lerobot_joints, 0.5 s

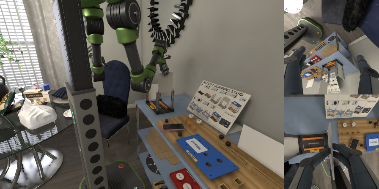R joints -23 15 121 16 -103 130, 523 -41 351, 26 -21 -94, -27 -95 14, 0, tips 0 -9 145, 12 7 146, -12 5 146. L joints 81 8 123 44 -109 159, 241 562 323, 16 -29 -94, 88 48 0, 126, tips 0 75 145, 12 -74 147, -12 -74 147. Torso joints 761. Base. Camera -252 -845 582, 53 78 -34, 82 -57 -2
{"right_j1.pos": -23.5, "right_j2.pos": 15.0, "right_j3.pos": 121.3, "right_j4.pos": 15.8, "right_j5.pos": -103.0, "right_j6.pos": 130.1, "right_grip.pos": 0, "right_thumb_x.pos": 0.0, "right_thumb_y.pos": -8.6, "right_thumb_z.pos": 144.7, "right_index_x.pos": 11.5, "right_index_y.pos": 6.9, "right_index_z.pos": 145.7, "right_middle_x.pos": -11.5, "right_middle_y.pos": 5.3, "right_middle_z.pos": 145.9, "left_j1.pos": 80.6, "left_j2.pos": 8.4, "left_j3.pos": 122.6, "left_j4.pos": 44.5, "left_j5.pos": -108.9, "left_j6.pos": 159.0, "left_grip.pos": 100, "left_thumb_x.pos": 0.0, "left_thumb_y.pos": 75.2, "left_thumb_z.pos": 145.4, "left_index_x.pos": 11.5, "left_index_y.pos": -74.1, "left_index_z.pos": 146.5, "left_middle_x.pos": -11.5, "left_middle_y.pos": -74.1, "left_middle_z.pos": 146.5, "t1.pos": 761.5, "forward.pos": 0.0, "left.pos": 0.0, "turn_left.pos": 0.0}

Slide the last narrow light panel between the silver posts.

{"right_j1.pos": -22.7, "right_j2.pos": 15.4, "right_j3.pos": 119.5, "right_j4.pos": 16.8, "right_j5.pos": -102.8, "right_j6.pos": 129.9, "right_grip.pos": 0, "right_thumb_x.pos": 0.0, "right_thumb_y.pos": 12.7, "right_thumb_z.pos": 133.5, "right_index_x.pos": 11.5, "right_index_y.pos": -11.1, "right_index_z.pos": 135.8, "right_middle_x.pos": -11.5, "right_middle_y.pos": -18.3, "right_middle_z.pos": 131.3, "left_j1.pos": 80.4, "left_j2.pos": 8.4, "left_j3.pos": 122.6, "left_j4.pos": 44.4, "left_j5.pos": -108.8, "left_j6.pos": 159.0, "left_grip.pos": 100, "left_thumb_x.pos": 0.0, "left_thumb_y.pos": 75.2, "left_thumb_z.pos": 145.4, "left_index_x.pos": 11.5, "left_index_y.pos": -74.1, "left_index_z.pos": 146.5, "left_middle_x.pos": -11.5, "left_middle_y.pos": -74.1, "left_middle_z.pos": 146.5, "t1.pos": 761.4, "forward.pos": 0.1, "left.pos": 0.1, "turn_left.pos": 0.0}
